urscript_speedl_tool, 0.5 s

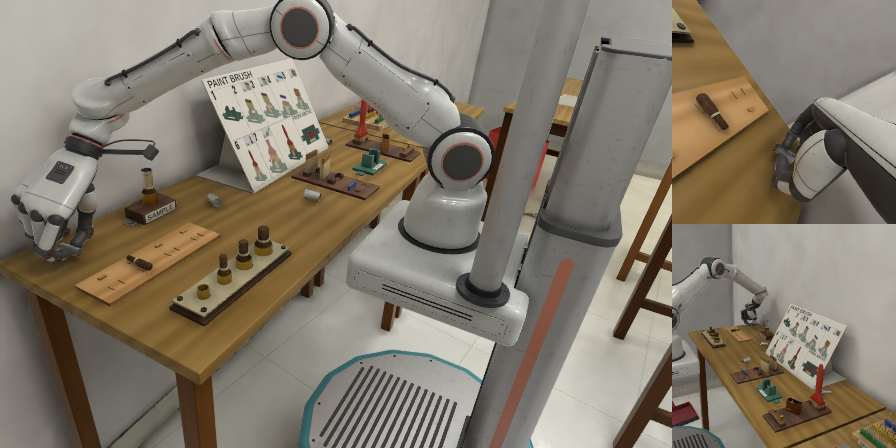R -473 521 735, -17 98 4, -21 0 -98, 3, tips 24 48 154, 25 83 156, 9 61 96, -14 57 86, -30 57 78. Base. Camera 535, 4 49 87, 100 -8 0

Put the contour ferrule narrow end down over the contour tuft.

speedl(in_tool([0.157, -0.132, -0.061, -0.06, 0.00, -0.36]), a=5)
rq_move(255)
set_thumb([0.002, 0.004, -0.002])
set_index([0.001, -0.003, -0.001])
set_middle([0.000, 0.004, -0.009])
set_ring([-0.001, 0.004, -0.008])
set_little([-0.002, 0.003, -0.005])
set_base([0.000, 0.000, 0.000])
